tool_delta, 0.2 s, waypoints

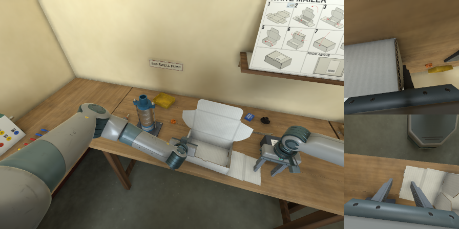R 430 695 325, 0 100 2, -95 0 31, 64. L 93 700 517, 31 55 77, -93 0 37, 9. Base. Camera 729, 0 71 71, 100 0 0

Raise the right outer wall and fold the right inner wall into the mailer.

R488457501500502498500 L511499508499496499497 B500500500
